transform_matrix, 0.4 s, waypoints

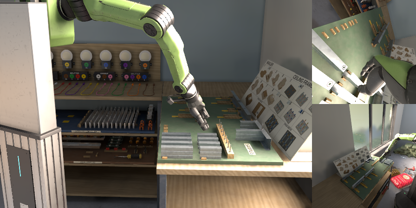R 279 -603 92, -4 -57 -82, 90 33 -28, 28, tips 15 26 124, 24 68 126, 6 68 125, -10 40 66. Base. Camera -995 -1072 579, 84 46 -28, 48 -88 0
matrix: -0.427 0.903 -0.041 0.279 0.750 0.328 -0.574 -0.603 -0.505 -0.276 -0.818 0.092; gripper: 0.028; thumb: 0.015 0.026 0.124; index: 0.024 0.068 0.126; middle: 0.006 0.068 0.125; ring: -0.010 0.040 0.066
base: 0.000 0.000 0.000

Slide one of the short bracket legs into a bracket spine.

matrix: -0.371 0.927 0.051 0.274 0.725 0.323 -0.608 -0.604 -0.580 -0.189 -0.792 0.053; thumb: 0.015 0.025 0.124; index: 0.024 0.068 0.125
